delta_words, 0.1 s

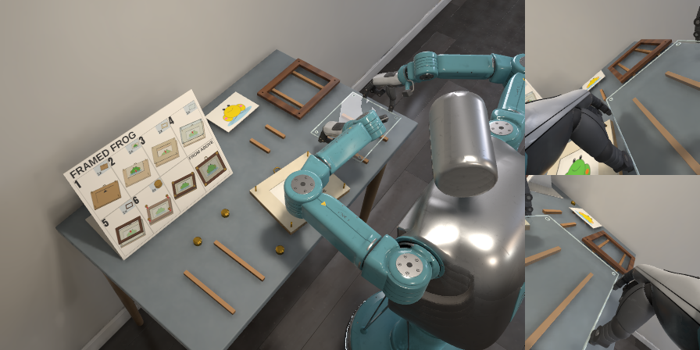R 373 1160 1165, -6 100 -5, -76 -1 64, 57, tips 15 -2 124, 15 96 126, 6 44 74. L 212 1160 974, 4 100 7, 78 1 -63, 58, tips 11 2 124, 14 -97 126, 6 -44 73. Base. Camera 1234, -1 80 60, 100 1 0

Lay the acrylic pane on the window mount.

R left 2 up 14 near 3 tipaway 0 open 1t505500500i501500500m500500500 L right 2 up 15 away 1 tipaway 0 open 1t504500500i502500500m500500501 B500500500
